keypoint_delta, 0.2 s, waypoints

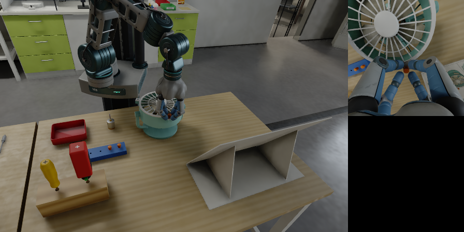R 21 496 630, 0 100 0, 71 0 -71, 21, tips 0 -20 157, 20 0 157, 0 20 157, -20 0 158. Base. Camera 654, 5 62 78, 100 -8 0

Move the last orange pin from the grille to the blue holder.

R500502501503500496497500503t500500500i499500500m500500500r500500500 B500500500
